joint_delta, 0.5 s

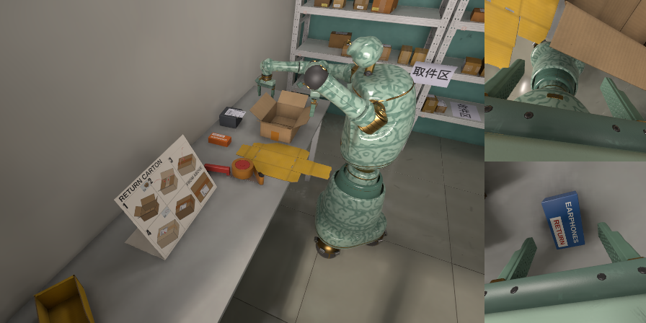R joints 90 39 -70 54 112 -114 -18, 646 -381 840, 0 -1 -100, 93 -36 0, 89. L joints 139 13 -101 120 144 -86 124, 344 4 988, 1 0 -100, -1 -100 0, 110. Torso joints 218. Base. Camera 397 1389 1725, 17 -75 -63, -97 -23 0

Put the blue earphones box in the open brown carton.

R456483508463453566451499 L500500500501500500500500 B500500500
